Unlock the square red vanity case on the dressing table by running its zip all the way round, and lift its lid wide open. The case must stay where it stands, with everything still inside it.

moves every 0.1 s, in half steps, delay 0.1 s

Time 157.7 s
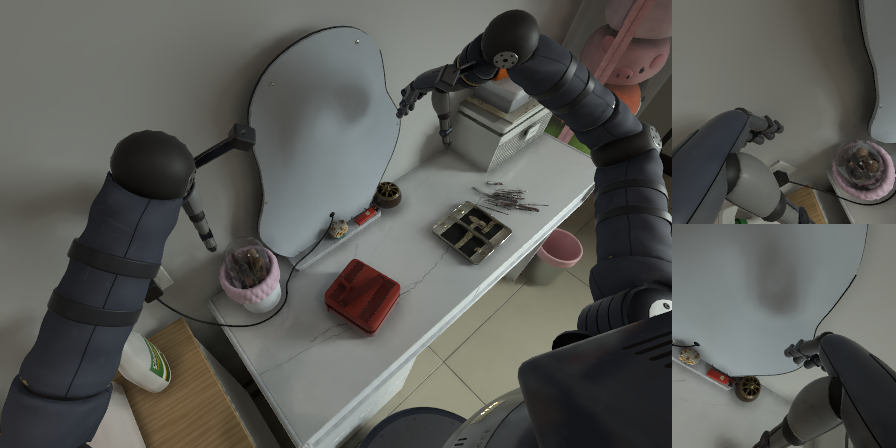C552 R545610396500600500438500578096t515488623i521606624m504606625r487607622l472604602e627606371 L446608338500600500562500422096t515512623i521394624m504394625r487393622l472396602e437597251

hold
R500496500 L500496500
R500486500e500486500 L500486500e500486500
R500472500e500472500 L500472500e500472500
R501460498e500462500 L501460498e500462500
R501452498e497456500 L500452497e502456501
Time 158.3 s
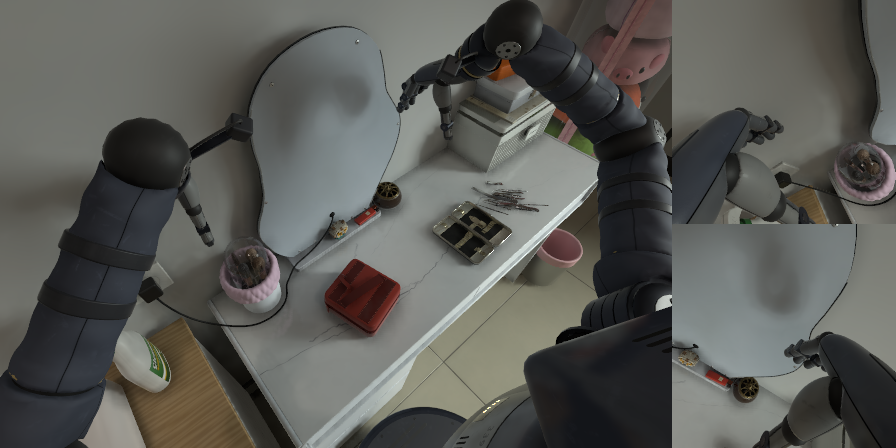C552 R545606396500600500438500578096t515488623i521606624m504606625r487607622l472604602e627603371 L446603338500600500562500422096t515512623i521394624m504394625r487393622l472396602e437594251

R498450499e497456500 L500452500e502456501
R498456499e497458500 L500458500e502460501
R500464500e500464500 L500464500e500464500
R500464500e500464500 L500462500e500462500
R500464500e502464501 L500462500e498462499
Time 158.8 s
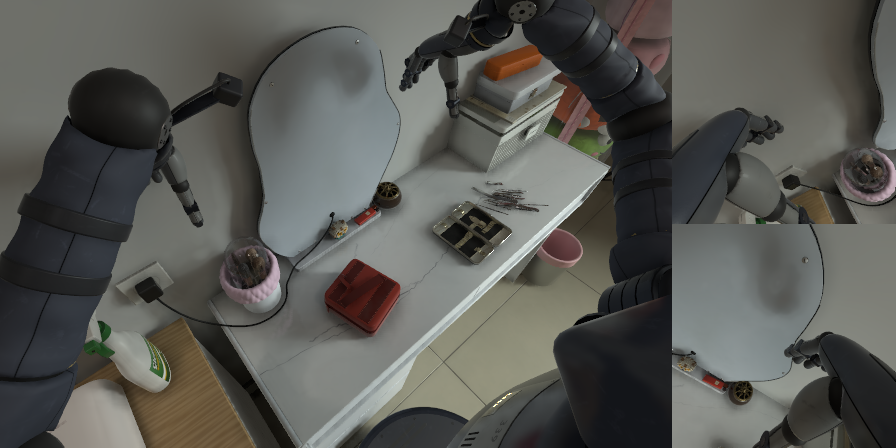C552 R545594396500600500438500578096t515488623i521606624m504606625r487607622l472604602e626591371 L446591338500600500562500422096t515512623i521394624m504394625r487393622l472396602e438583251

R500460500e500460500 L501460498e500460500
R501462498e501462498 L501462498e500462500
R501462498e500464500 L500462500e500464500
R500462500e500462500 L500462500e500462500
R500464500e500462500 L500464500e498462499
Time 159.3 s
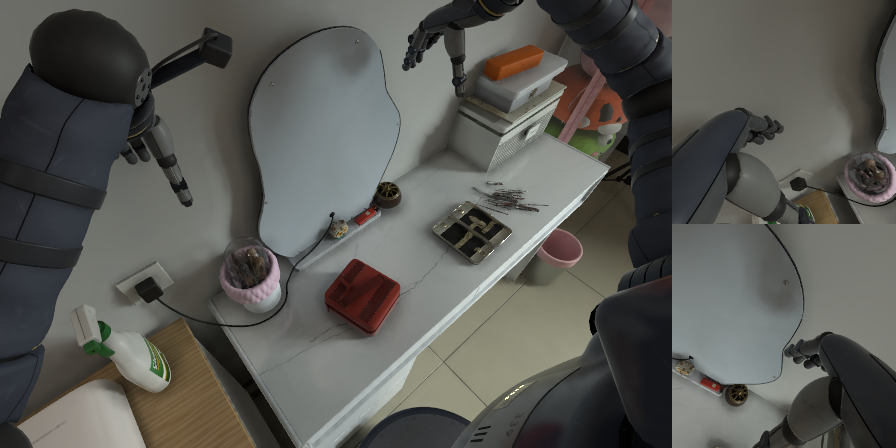C552 R545584396500600500438500578096t515488623i521606624m504606625r487607622l472604602e626581371 L446582338500600500562500422096t515512623i521394624m504394625r487393622l472396602e438572252

R500460500e500460500 L500460500e498460499
R500460500e503458500 L500462500e498460499
R500470500e506462499 L500470500e498464496
R500484500e506480499 L498484499
hold
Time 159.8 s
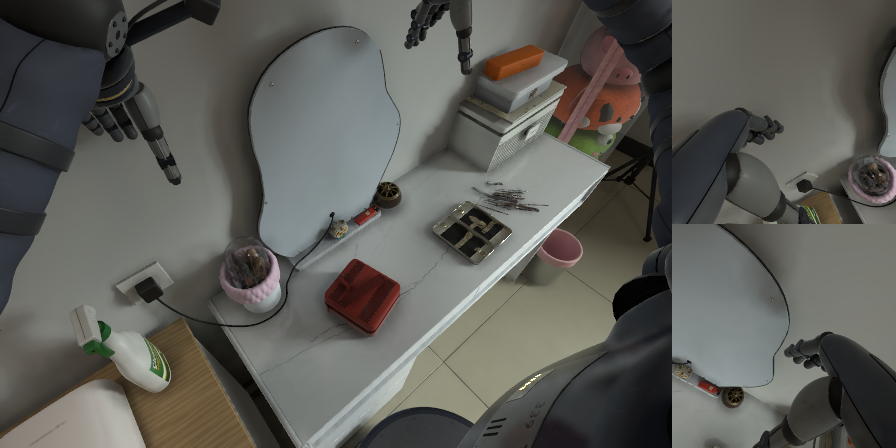C552 R545574396500600500438500578096t515488623i521606624m504606625r487607622l472604602e627570371 L446571338500600500562500422096t515512623i521394624m504394625r487393622l472396602e437562251

R500500500 L500500500
hold
hold
hold
Lt505497501i500497499m500499500
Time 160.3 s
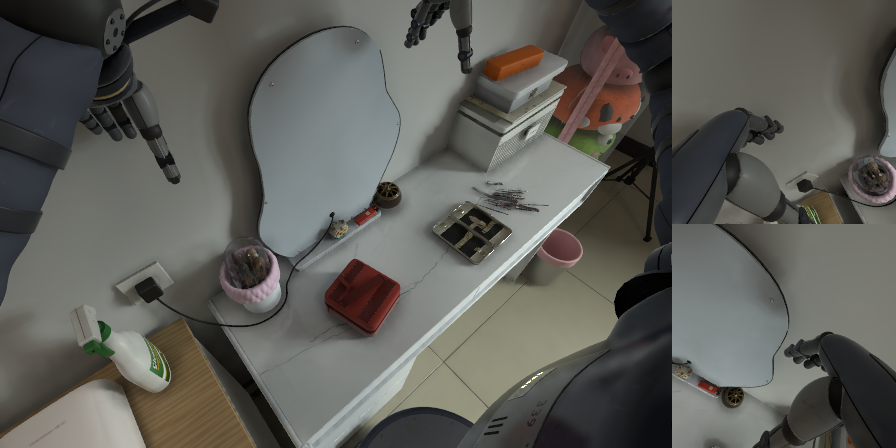C552 R545574396500600500438500578096t515488623i521606624m504606625r487607622l472604602e627570371 L446571338500600500562500422096t515512623i521394624m504394625r487393622l472396602e437561251

Lt534476501i501487494m500492499r500497499
Lt557446489i503478488m500478495r499488496l498496497
Lt552421469i505469477m500465486r497476488l494493495
Lt514413454m500469484r496473484l491487489
Lt484435462m500481487r497481487l491485486
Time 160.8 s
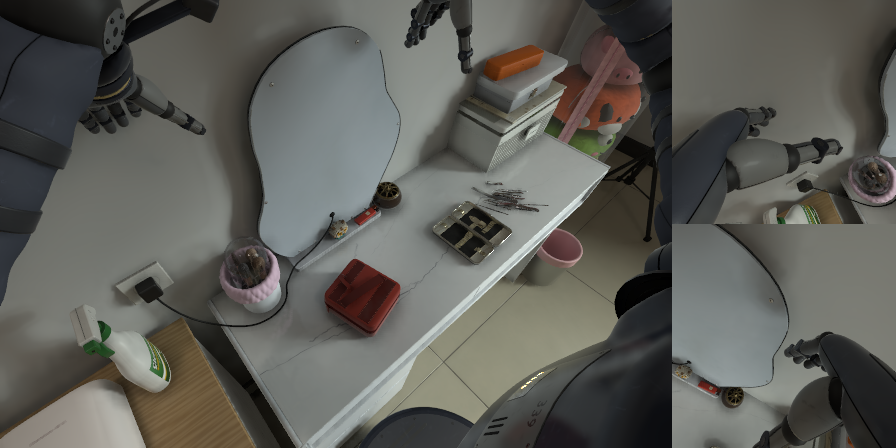C552 R545574396500600500438500578096t515488623i521606624m504606625r487607622l472604602e627570371 L446571338500600500562500422066t579447604i525368609m504364616r486375614l469393600e437561251

Lm500490491r498490492l494489489
Lt489490496i501499499m501496496
Lt496502505i502502501m501519512r500508506l498498498
Lt493511513i503512510m501577514r503554518l502521512
Lt485516515i503517512m501605476r506595492l510564507
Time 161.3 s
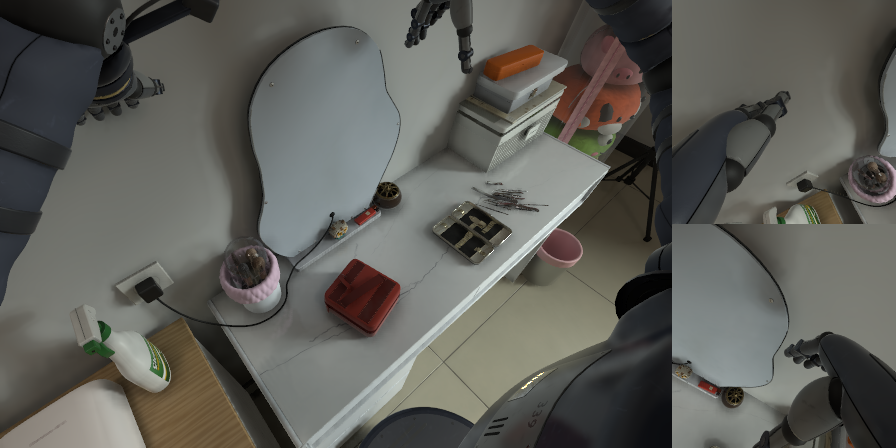C552 R545574396500600500438500578096t515488623i521606624m504606625r487607622l472604602e627570371 L446571338500600500562500422021t558401580i527365606m505364616r483367608l461382591e437561251

Lt476518512i502517511m501579442r506586451l516579475
Li501511506r503544440l511553451
Lt489505502l507516460
Lt498503500i500501500m500499493l503500485
Lt500502500i500499499r500499496l502499495
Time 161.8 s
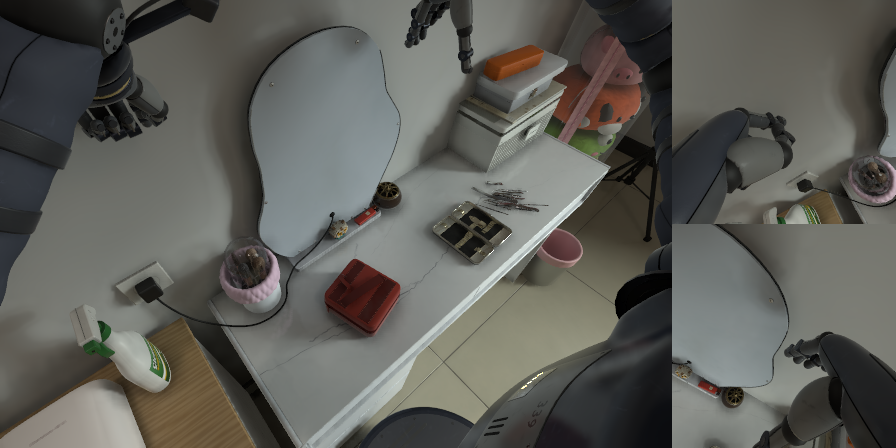C552 R545574396500600500438500578096t515488623i521606624m504606625r487607622l472604602e627570371 L446571338500600500562500422000t532420594i529390622m506460566r490463561l477463558e437561251

Rt505503501i500503499 Ll501500498
Rt534524502i501513494m500508499r500503499 Li500497498r500500499l500500498
Rt557554489i503522488m500522494r499512496l498504497 Li500497498l500500499
Rt552580468i505531477m500535486r497525488l494507495
Rt514587454m500532484r496527484l491513489
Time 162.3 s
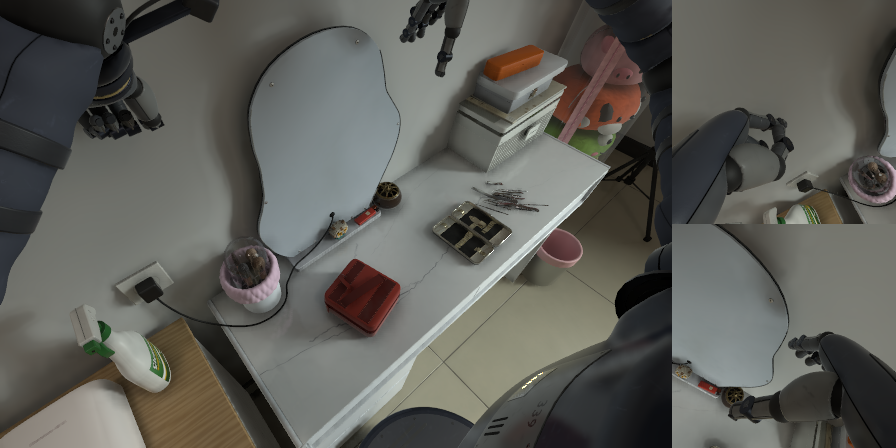C552 R545574396500600500438500578084t563523620i523622616m504622622r487615619l471605602e627570371 L446571338500600500562500422000t533422594i528393624m506460564r490462559l478463555e437561251

Rt484565462m501521486r497519487l491515486
Rm501512489r498510492l494511489
Rt489509496i501501499m500504495r499504496
Rt495498505i502498501m500477515r500491506l498502498
Rt493489513i503488510m500420518r503450519l502479512
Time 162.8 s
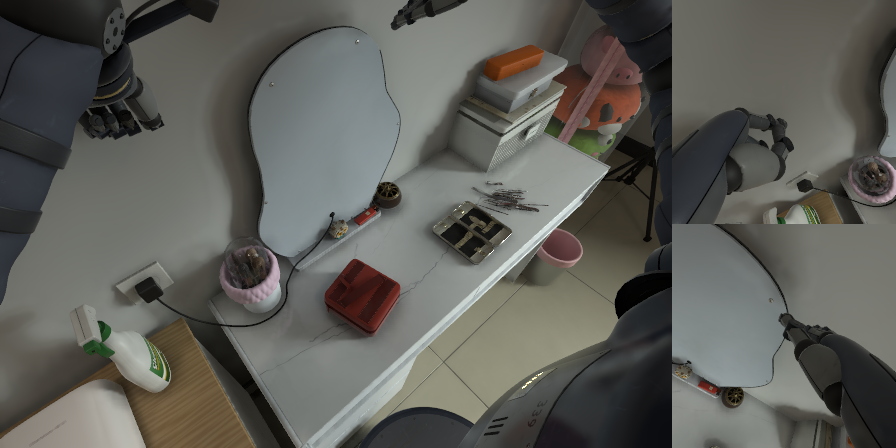C552 R545574396500600500438500578028t559601577i526637604m504651604r483640603l462618591e627570371 L446571338500600500562500422000t533422594i528393624m506460564r490462559l478463555e437561251

Rt485484515i503483512m501394479r506408496l510436507
Rt477482512i502484510m501421442r506413450l516422475
Rt483488506i501489506r503453441l511447451
Rt490493502r501490464l508483461
Rt496498499i500498500m500501493l503500483
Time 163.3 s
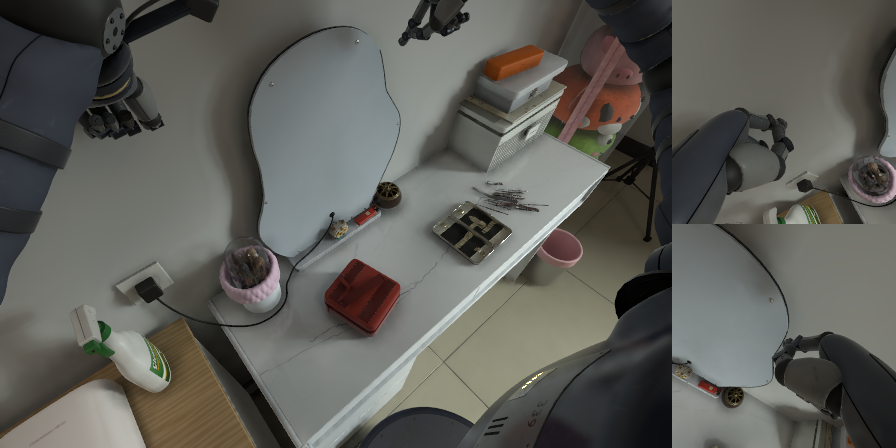C552 R545574396500600500438500578000t535582594i529613621m505539571r490537571l476537573e627570371 L446571338500600500562500422000t533422594i528393624m506460564r490462559l478463555e437561251

Rt500498500i500500499r500500495l501501495
Rt500498500r500502497
R498504496496500502500r500501497
R493512490491500506500l500500499
R487522483485500511500
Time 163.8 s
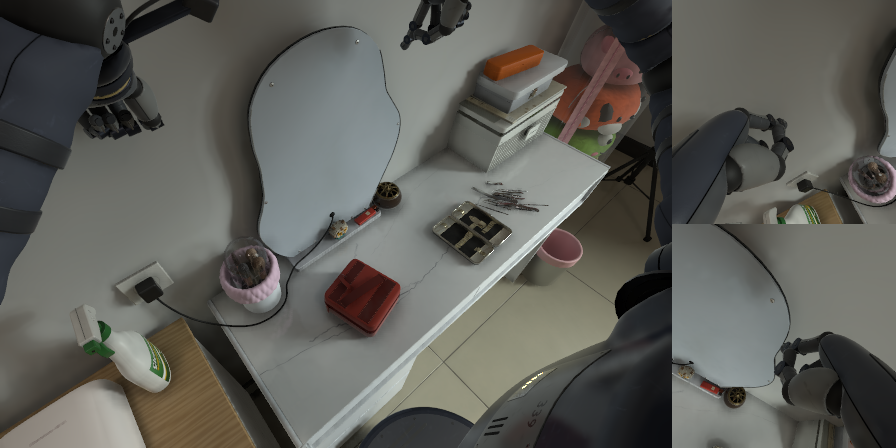C552 R545574396499600499438501578000t533578594i529607624m505540564r490538560l478537555e627570371 L446571338500600500562500422000t533422594i528393624m506460564r490462559l478463555e437561251

R483528476477502515500
R479534468468502517500 L500500500
R476538458460504521500
R473538449453508525500
R473536441444512526500
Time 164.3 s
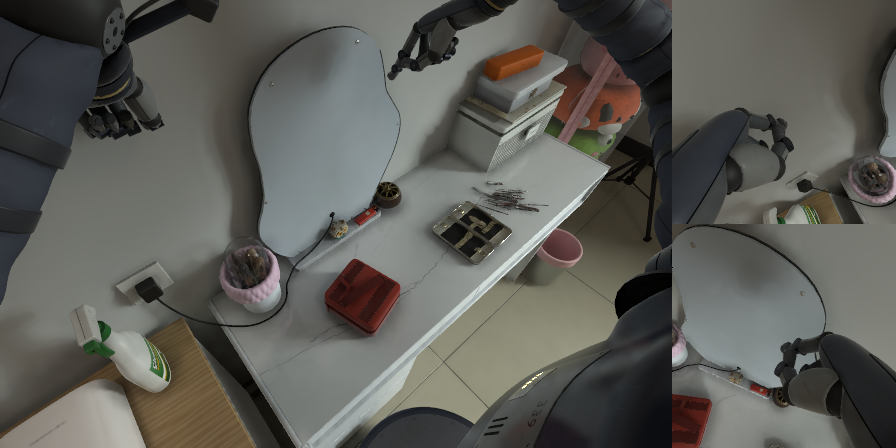C552 R538583386483594470439513578000t533578594i529607624m505540564r490538559l478537554e630575371 L446571338500600500562500422000t533422594i528393624m506460564r490462559l478463555e437561251

R475530438436514528500
R478522435427518526500
R481514434416524524500
R483502438408528522500
R487492449401534518500
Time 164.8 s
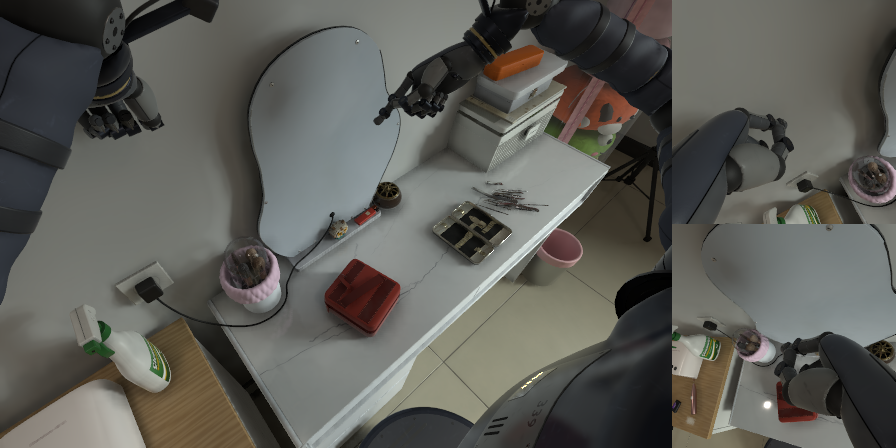C552 R531588367455549426445550567000t533578594i529607624m505540564r490538559l478537554e637584368 L446571338500600500562500422000t533422594i528393624m506460564r490462559l478463555e437561251

R491484464393538512500
R494480481385540509500
R497480500380542505500e538518471
R500486520375544499500e539514469
R505500538371544494500e539500469
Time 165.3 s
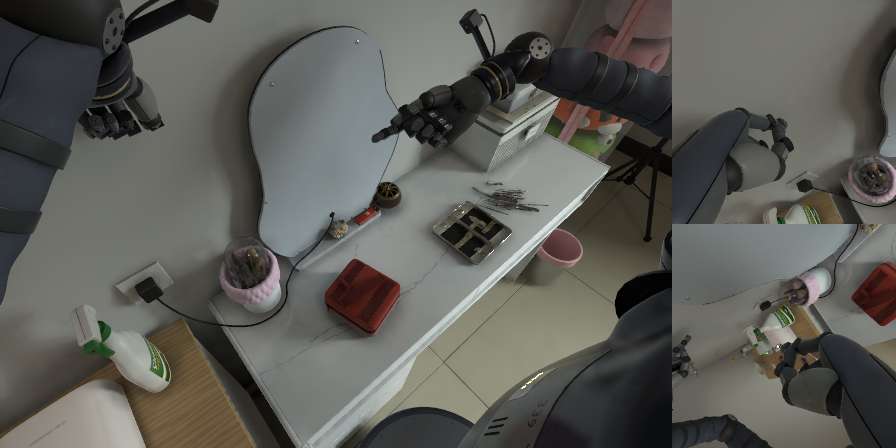C552 R528580362425467442455589507000t533578594i529607624m505540564r490538559l478537554e648589361 L446571338500600500562500422000t533422594i528393624m506460564r490462559l478463555e437561251

R510516551369544490500e537492470
R514536559369544487500e534492470
R520556561368546484500e530484472
R527578559371546481500e526476474
R534596549374546481500
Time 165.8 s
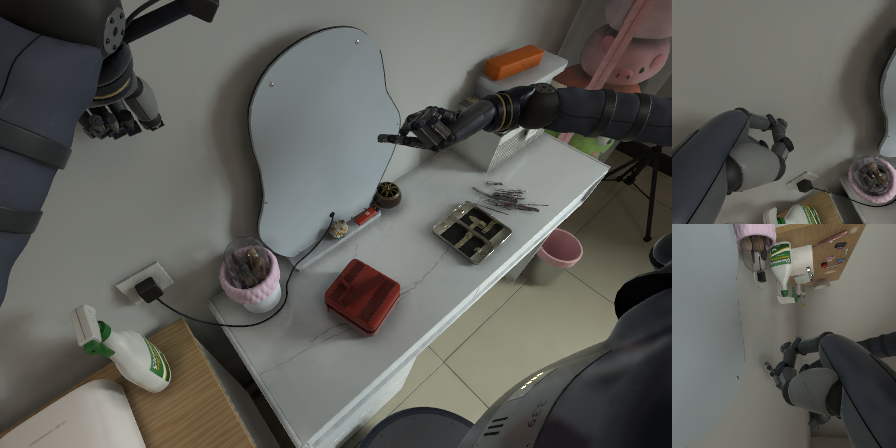C552 R530586378414457526451558435000t533578594i529607624m505540564r490538559l478537554e658587353 L446571338500600500562500422000t533422594i528393624m506460564r490462559l478463555e437561251

R540608536376548480500
R545616520382548479500
R552618503389550480500
R557616486396550477500
R558610470404548476500
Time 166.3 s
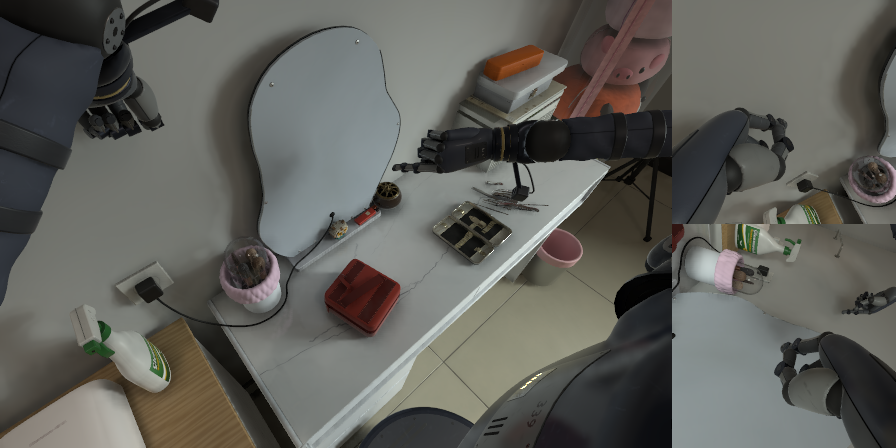C552 R544623388442544569420484443000t533578594i529607624m505540564r490538559l478537554e663580348 L446571338500600500562500422000t533422594i528393624m506460564r490462559l478463555e437561251

R558600460411546476500
R558588453421544476500e494466501
R555574448431542475500e493468503
R551562446440538477500
R545548451448532480500
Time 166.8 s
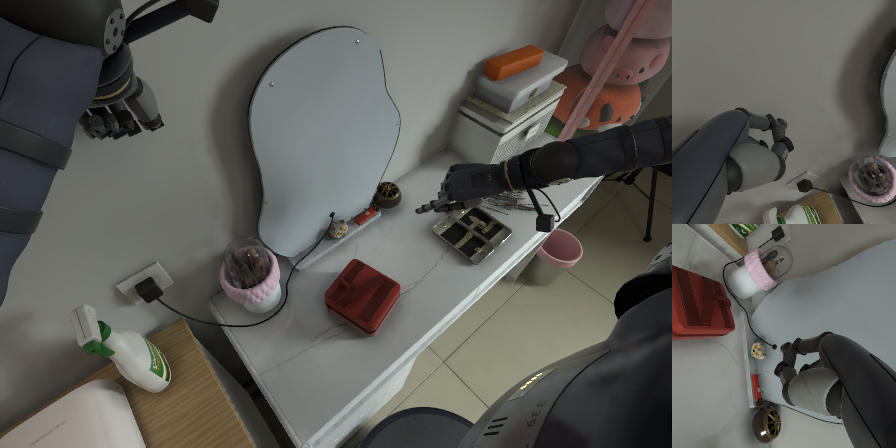C552 R561649375481593531402481497000t533578594i529607624m505540564r490538559l478537554e663571347 L446571338500600500562500422000t533422594i528393624m506460564r490462559l478463555e437561251

R537538455457528481500
R530528462467522484500
R523520472477516488500e495488504
R516512482486510492500
hold
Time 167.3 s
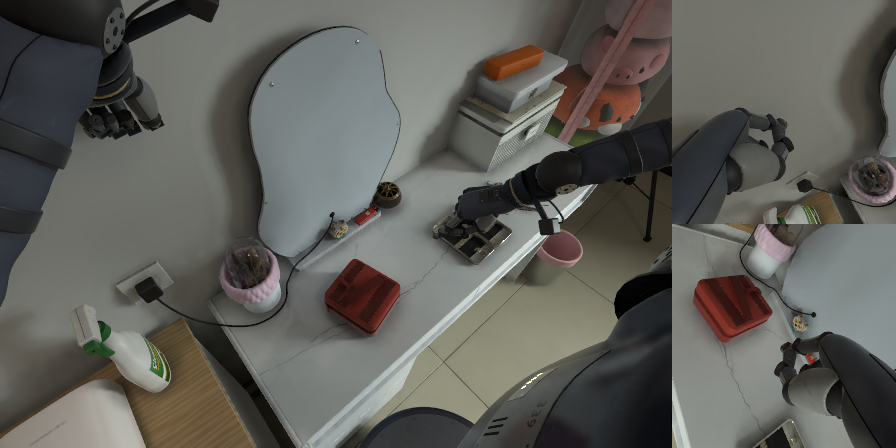C552 R571658364499600501402499522000t533578594i529607624m505540564r490538559l478537554e661567348 L446571338500600500562500422000t533422594i528393624m506460564r490462559l478463555e437561251

R501500498
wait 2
R494502498500498500500 L509516494500502500500
R488502496500496500500 L518534488501504498500
R484504496500494500500 L529554484502506497500
R480504498500494500500 L535568478504506498500
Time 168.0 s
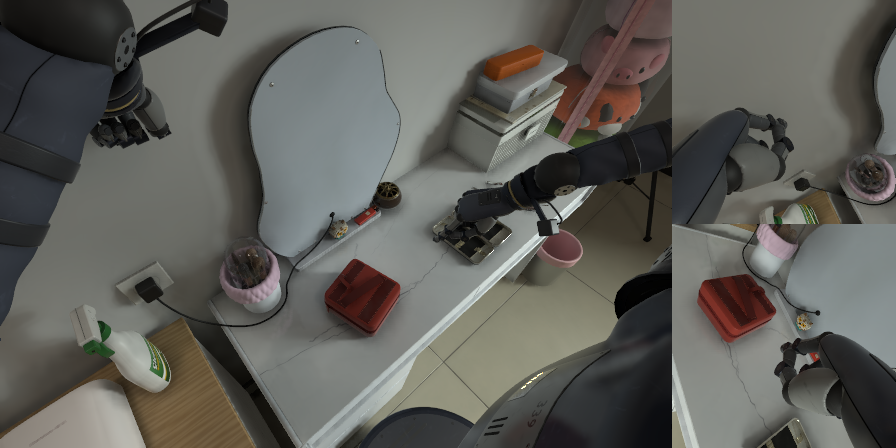C552 R570659363500600500402500521000t533578594i529607624m505540564r490538559l478537554e661569348 L448575337500600500561500421000t533422594i528393624m506460564r490462559l478463555e436563250

R477506498500492500500 L540580475504508498500
R474506496500490500500 L546584474502510497500
R469508495500490500500 L547586475502510497500
R465510494500490500500 L546588474502510497500e491538471
R462510495500488500500 L546588474503510495500
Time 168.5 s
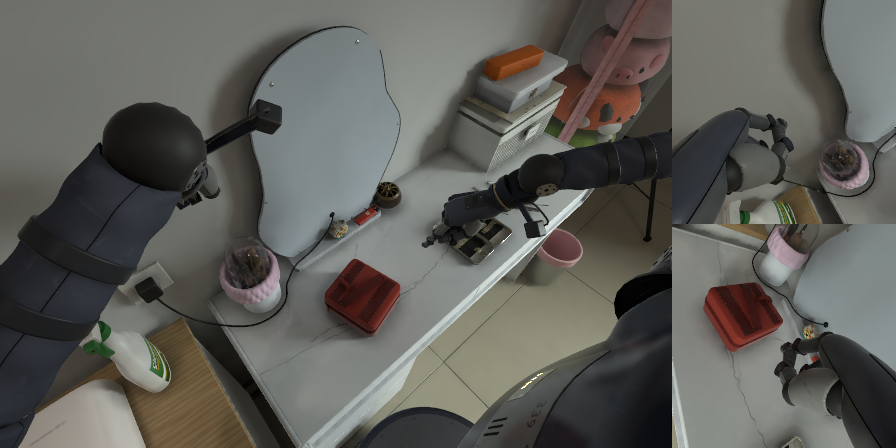C552 R563660362500600500401500514000t533578594i529607624m505540564r490538559l478537554e662587349 L459596330502600503555502416000t533422594i528393624m506460564r490462559l478463555e432576242

R459510495500486500500 L546588474503508495500
R457510494500486500500 L546588474502508497500
R456512493500486500500 L546588474502510497500
R457512494500484500500 L546586474504510498500
R459512495501484498500 L546586474504510498500
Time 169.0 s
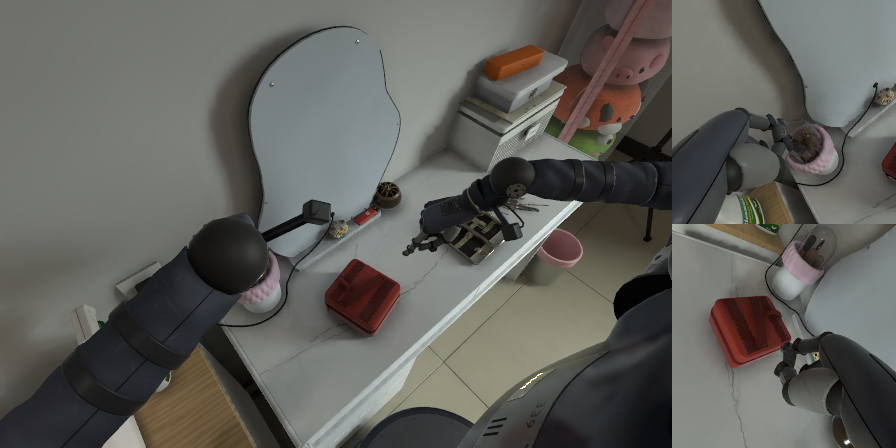C552 R552663360500600499400500501000t533578594i529607624m505540564r490538559l478537554e655611349 L472620324506600506547503412000t533422594i528393624m506460564r490462559l478463555e431588236

R460512494502484501500 L545588475503510495500
R462514495502486501500 L543590474503510495500e507546480
R468516497500486500500 L542590476505510496500
R474516499500486500500 L541590478505510496500
R480516500500488500500 L535594478503512495500i501496498
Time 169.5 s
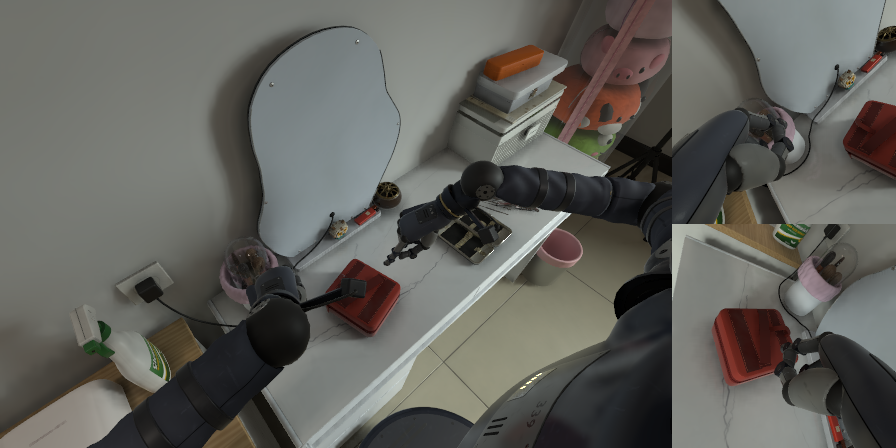C552 R542667359500600500401500486000t533578594i529607624m505540564r490538559l478537554e643623351 L484645317509599509539505408000t533422595i528393624m506460564r490462559l478463555e433601231

R484514501500490500500 L531594481505512496500
R487512501500492500500 L523592482505512496500e515540472
R490510500500492500500 L518584486505512496500e511530474
R493510503500494500500 L511566491505510496500
R494508501500496500500 L509546494502508497500
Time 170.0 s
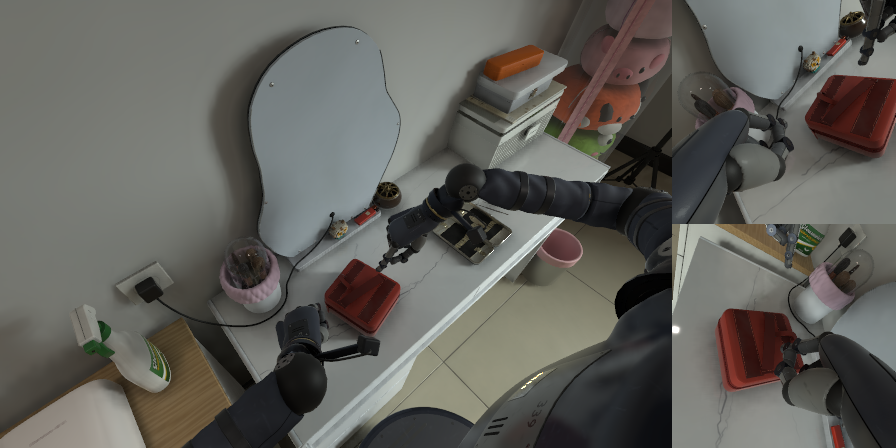C552 R538671359501600500402501478000t533578594i529607624m505540564r490538559l478537554e638627352 L492667313514598512530507405000t533422595i529393624m506460564r490462559l478463555e437614224

R497504500 L505522496
R500502500500498500500 L501506498
L500500500
hold
R499500502 L499502502
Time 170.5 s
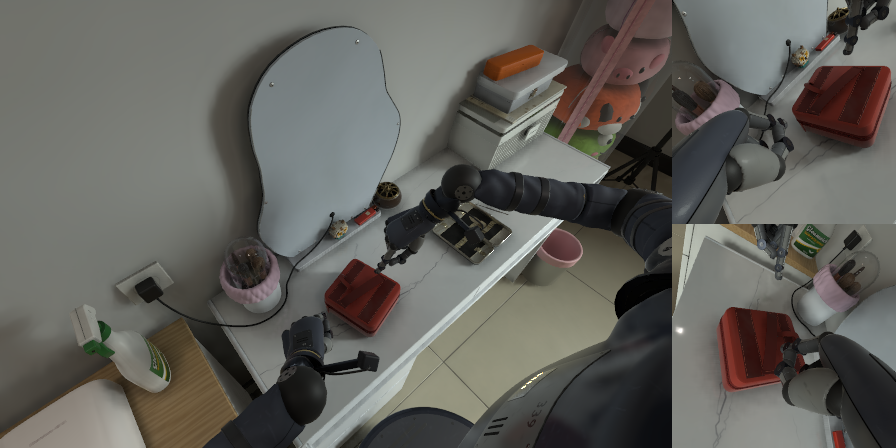C552 R537672359501600500403501474000t533578594i529607624m505540564r490538559l478537554e636628352 L493676312516598513525508404000t533422595i529393624m506460564r490462559l478463555e438617223

R492504504502498497500 L493514513
R485508507504494491500 L489528526
R475512511504488484500 L482544539500502500500
R470516515505486479500 L476554547
R467520516507486480500 L481560543e512520531
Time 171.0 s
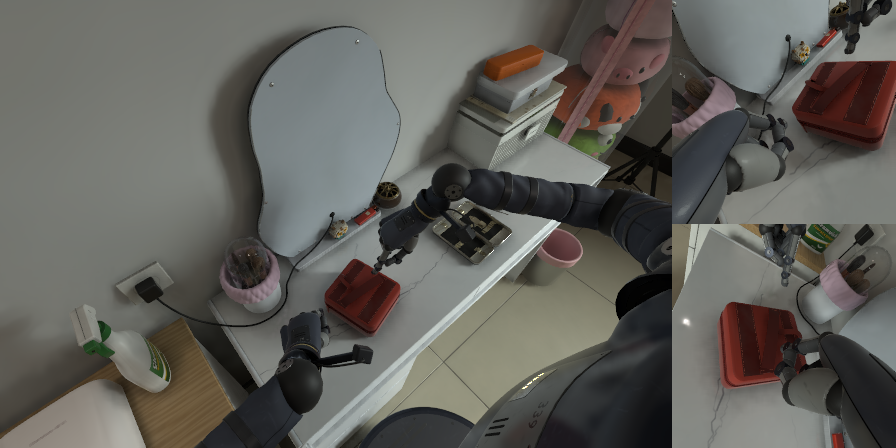C552 R534674360507600502405508470000t533578594i529607624m505540564r490538559l478537554e630630354 L491682317516598512525508403000t533422595i529393624m506460564r490462559l478463555e439619226

R471524513507488483500 L491558533e515522528
R483530507505492489500 L502554521502502501500
R496534502 L510546514
R505534503 L517528510
R510532507i500503498 L523510509
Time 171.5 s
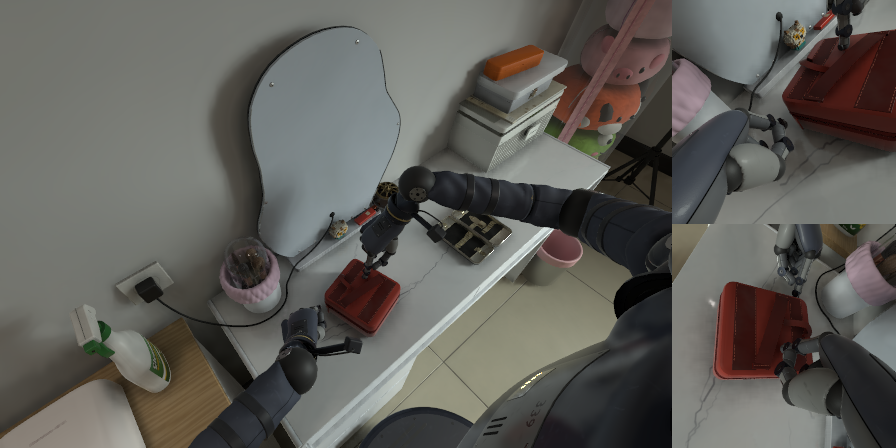C552 R529680364520598508410521462000t533578594i529607624m505540564r490538559l478537554e617632356 L489696325516598512523508403000t533422595i529393624m506460564r490462559l478463555e443625232

R511542508i499503498 L517502500
R512550511i499503498 L513502492i500497498
R511548508i498502497 L514502488i502497498
R509546504i497502497 L515502489i503497498
Ri496497499 L521502488i504496497
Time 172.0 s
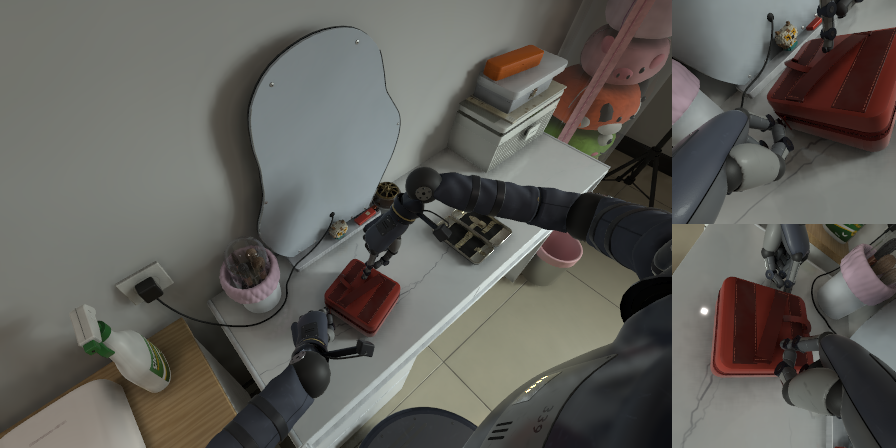C552 R530683365512599506409514461000t533578594i533613621m505540564r490538559l478537554e620633355 L494698324515598513524509403000t533422595i526393624m506460564r490462559l478463555e446628233

Ri495498499 L526502484i504496496e503508495
Ri494495501 L532502479e505508493
Ri494495502 L539500476i505497496e509512491
Ri493494504 L541500478i506497496e509514491
L541500478i506496497e510514493
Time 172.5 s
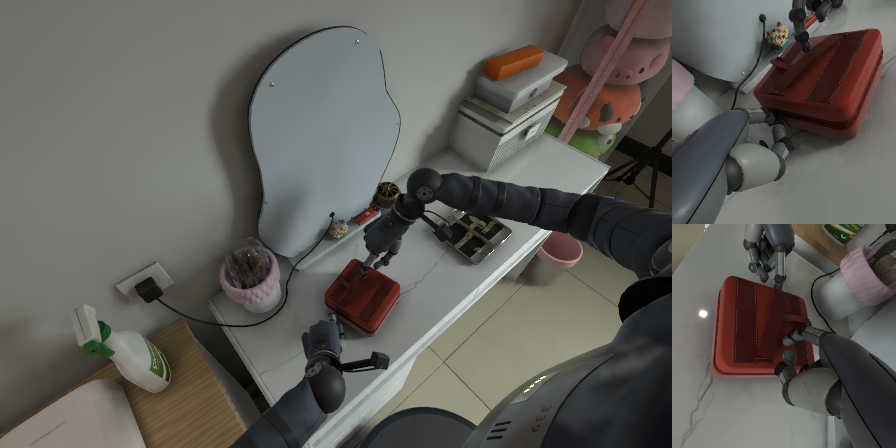C552 R529684365511599505409512461000t533578594i532614616m505540564r490538559l478537554e620633355 L501698318515598513525509404000t533422595i525389620m506460564r490462559l478463555e447631230

Ri492494505 L540498479500500497500i507494496e513516492
Ri492493505 L541498480501498498500i507499499e516520494
L542498483501492498500i507499500
Ri492492505 L542498486500486500500i507498500
L537500490499484502500
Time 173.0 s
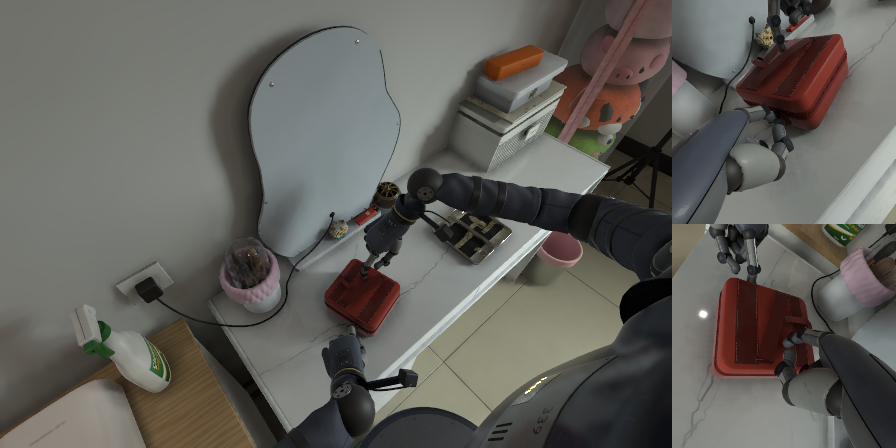C552 R530683365511599505409512461000t533578594i531614618m505540564r490538559l478537554e620633355 L511698311515598514529509405000t533422595i529393620m506460564r490462559l478463555e452637227

Ri492491504 L532502493499486504500i504494498
Ri492492503 L532502496500486507500
Ri492491504 L533502499497486510500i504496499
Ri492492504 L536500504496488512500i504498500
Ri492491504 L539500511496488512500i505500500e552530537
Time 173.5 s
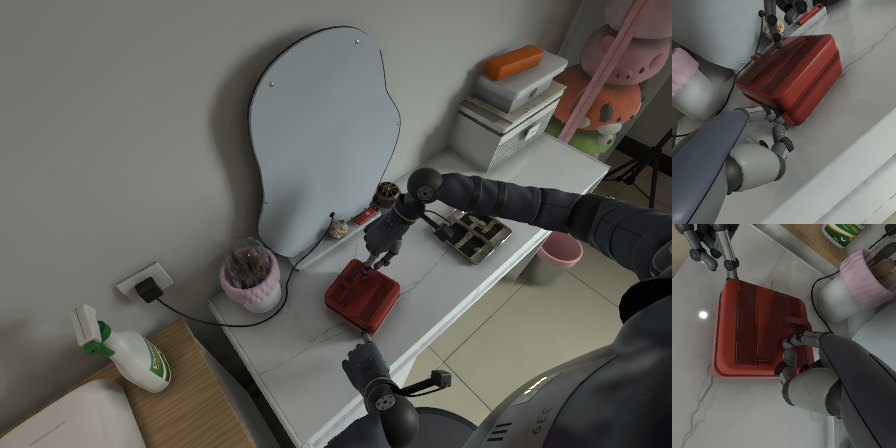C552 R529683365511599505409512460000t533578594i530613620m505540564r490538559l478537554e620633355 L519698307507599515544511411000t533422595i529386619m506460564r490462559l478463555e462647229

Ri491490504 L539500518496488512500i507501501
Ri491489504 L535500523496488512500i507502501
Ri492488504 L532502528496488509500i507502501
L523502529495486507500i504501500
Ri492487504 L519502531498486503500
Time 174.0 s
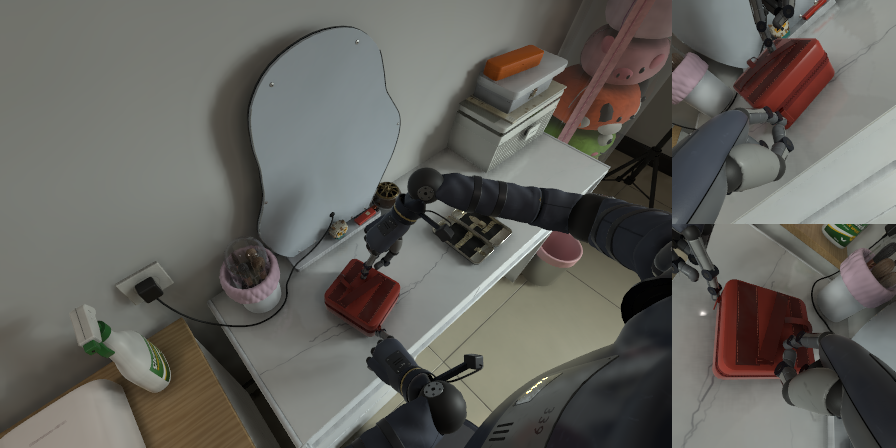C552 R530683365511599505409512460000t533578594i529613620m505540564r490538559l478537554e620633355 L528698310495599513554514417000t533422595i530390621m506460564r490462559l478463555e477654238

Ri492486504 L521502532499486502500i502500500
Ri492487504 L523502534500490500500e538506532
Ri492486504 L520502534
L510502524498498499500i501499500
Ri493485504
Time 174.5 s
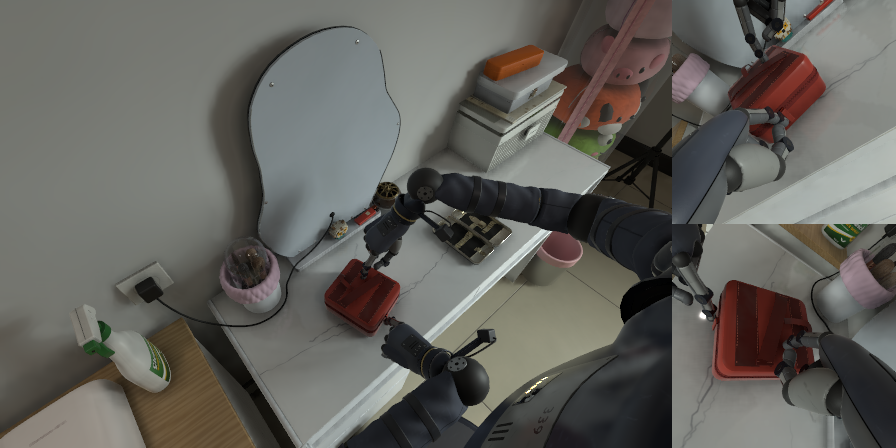C552 R529683365511599504409511460000t533578594i529612620m505540564r490538559l478537554e620633355 L535698318491599511563515424000t533422595i532392622m506460564r490462559l478463555e489657246

Li500497499
Ri493484505 L497502505500502500500
Ri493485505 Li499497499
R508540506i493485505 L498500503i499497499
R508524503i493484505 L503490492i498497499
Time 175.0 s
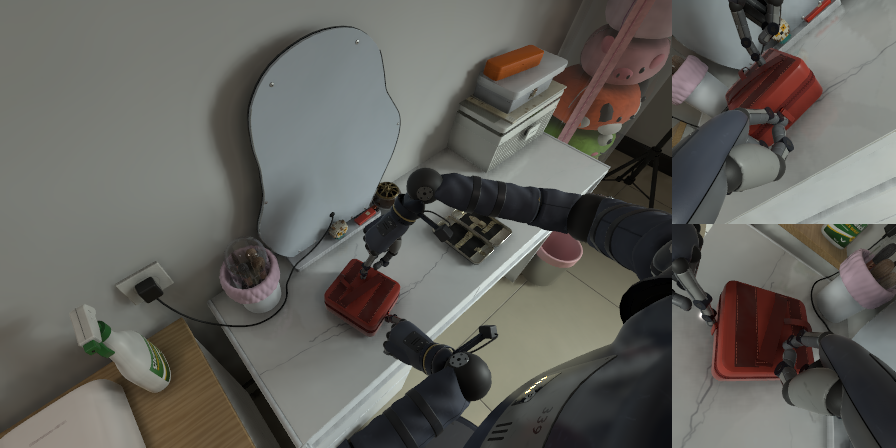C552 R529683364511599504409511460000t533578594i529612620m505540564r490538559l478537554e620633355 L536698318491599511563514424000t533422595i532391622m506460564r490462559l478463555e489657247

R507502500i493483505 L507478480498502499500i498497498
R510474497507506483500 L497466480494514498500i498501500
R518452488507510490500i496486504 L484456484488524496500
R537460472504518501500i503503499 L475452487485530497500i499502501e439474506
R561486463503528510500i506509498 L470454491485534497500
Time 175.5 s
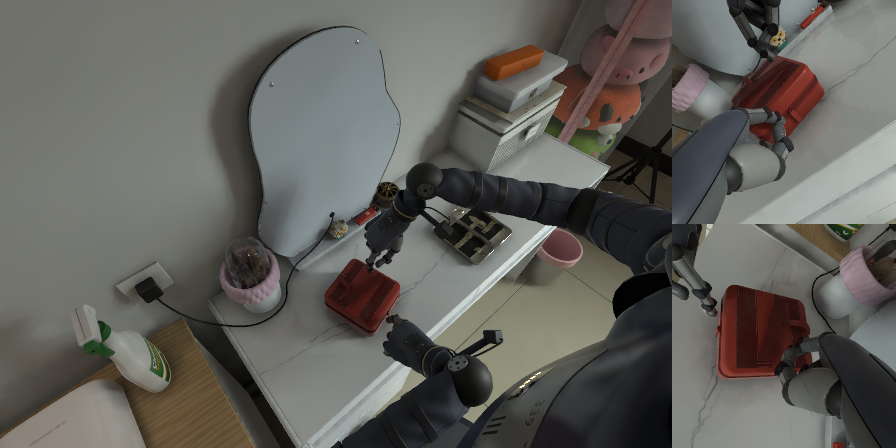C552 R531677363517598506408518464000t533578594i522596625m505540564r490538559l478537554e621631356 L535691314494600507556510418000t533422595i529389621m506460564r490462559l478463555e485656246

R572504458501534513500i506509498 L467458498485534497500
R570510457500534514500i504509497 L465462504484534496500
R559516456500534514500 L460470511484534496500
R545522451501534516500 L456476517486534495500
R528530444501534516500e556500442 L450484528486534495500
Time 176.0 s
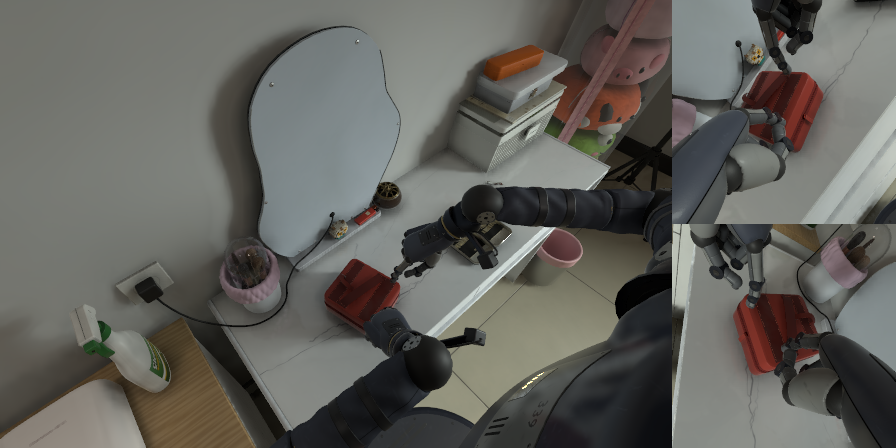C552 R548677352507600504400507493000t533578594i529609622m505540564r490538559l478537554e647623347 L526680314497600494527495404000t533422595i528390621m506460564r490462559l478463555e468647247

R514538436500534514500 L447490536485534494500
R502546435500534514500 L445496539485532494500e452450512
R495550435501532516500 L448502539488528496500
R488550437502530514500 L462516529492522497500
R481548444502526511500 L478530516495514497500
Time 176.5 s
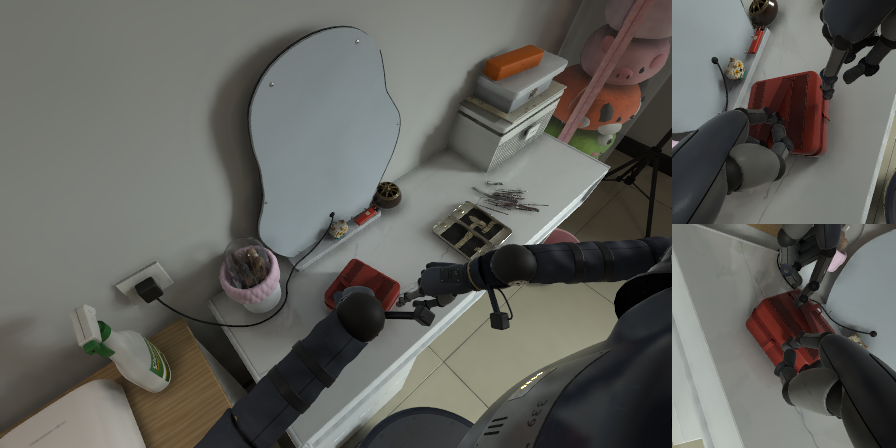C552 R551688336493600503403492524000t533578594i529610621m505540564r490538559l478537554e658631326 L512677322498598482496482402000t533422595i528390621m506460564r490462559l478463555e455635250

R472544463500516507500 L489536502
R467536484500506503500 L493536493
R472522505 L493542485
R482510519 L493550483i500501500
R496506526 L493548485
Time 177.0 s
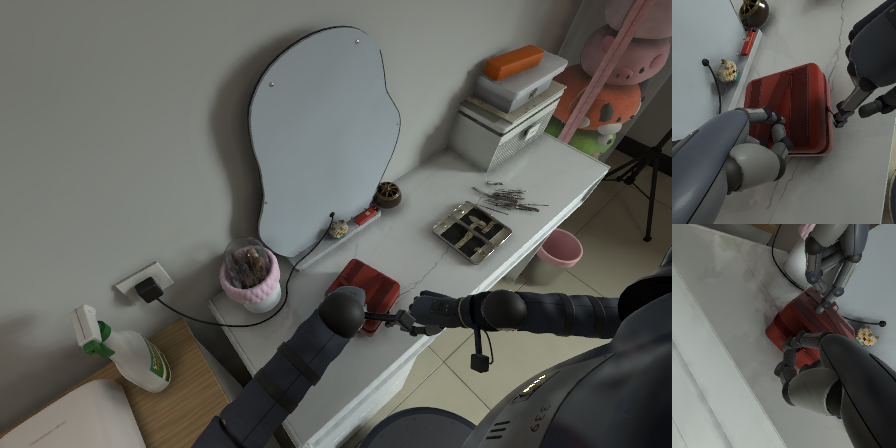C552 R544697327487599505408486537000t533578594i529610621m505540564r490538559l478537554e652644308 L509682324499599484489484402000t533422595i529388620m506460564r490462559l478463555e454635246

R509504531 Li500504502
R518502537 Li500504502
R521502540500498500500 Li500505503
R521502542500488500500i498502500 L495538497478498506500i500506503
R517502544498478499500 Li500507503
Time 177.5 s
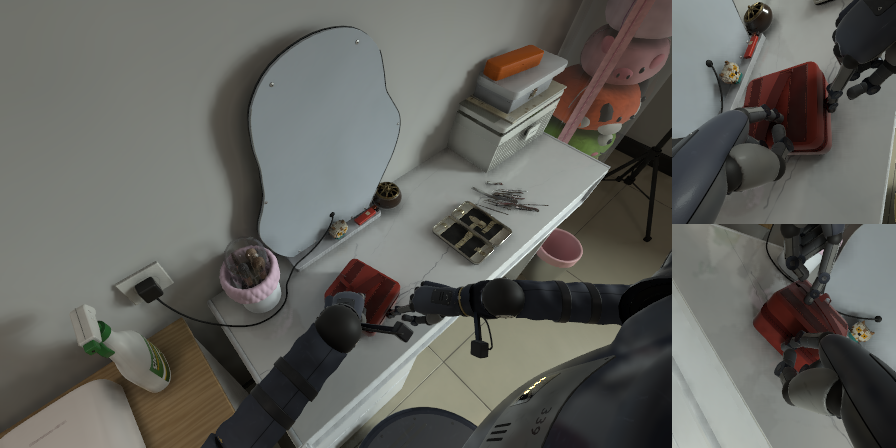C552 R547698334487599506408486535000t533578594i530609622m505540564r490538559l478537554e654641314 L508683323500599489489489401000t533422595i529384618m506460564r490462559l478463555e453635243

R515502548497470498500i498502499 Li499509504
R515502550498466499500i498503499 Li499510504
R514502549498466499500 Li499511504
R512502548498468499500i497502499 Li499512505
R509500549498468499500i497503499
